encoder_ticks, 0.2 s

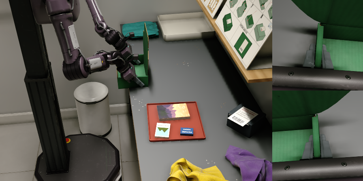R joints 9 25 -75 90 39 -53 43, 403 -49 822, 62 0 -79, -1 -100 0, 9. L joints 19 48 -86 99 26 -47 67, 405 176 823, 63 0 -77, -1 -100 0, 9. Torso joints 890. Base. Camera 277 -1600 1870, 5 82 -57, 100 -9 -4
2148,2327,1193,3075,2495,1449,2535,9,2262,2596,1075,3179,2341,1510,2809,9,890,0,0,2048

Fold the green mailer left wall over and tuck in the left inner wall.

2145,2341,1217,3082,2463,1458,2549,7,2266,2575,1080,3171,2344,1499,2802,7,890,0,0,2048
